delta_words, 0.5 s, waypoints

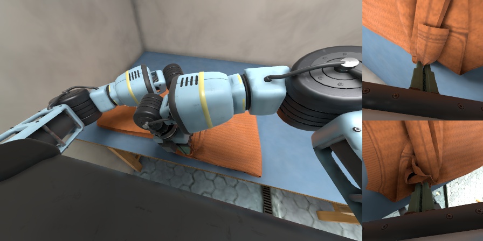R 17 416 165, 44 89 -12, 86 -45 -23, 2. L 84 417 413, 51 81 29, -86 47 22, 3. Base. Head 14 54. Camera 1252, 0 81 58, 100 0 0

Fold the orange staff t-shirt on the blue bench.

R left 8 up 10 away 2 tipleft 3 open 29 L left 6 up 10 away 2 tipaway 1 tipleft 2 open 28 B500500500 E500499
